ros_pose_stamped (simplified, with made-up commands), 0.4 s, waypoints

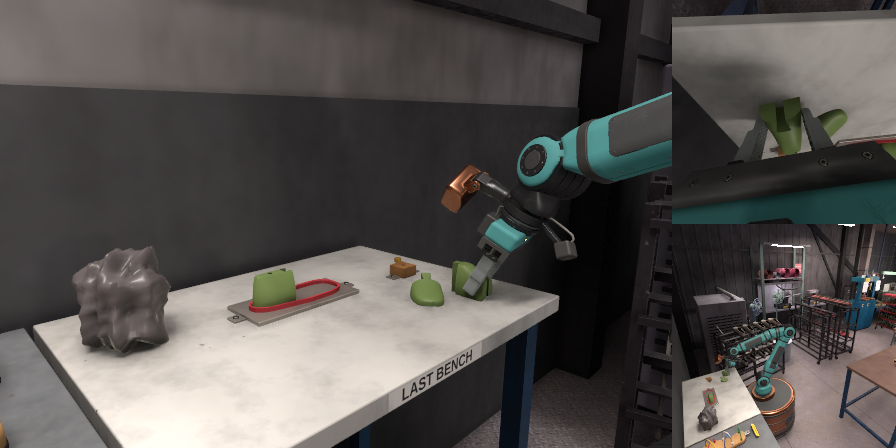R 393 77 24, 40 25 -88, -52 85 0, 48. Camera -236 592 287, 91 -37 -20, -38 -93 -1
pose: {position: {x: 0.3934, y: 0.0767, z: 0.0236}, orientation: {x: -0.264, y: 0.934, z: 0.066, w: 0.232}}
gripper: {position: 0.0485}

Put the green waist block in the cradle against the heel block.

pose: {position: {x: 0.3964, y: 0.0823, z: 0.0404}, orientation: {x: -0.264, y: 0.934, z: 0.066, w: 0.233}}
gripper: {position: 0.0386}
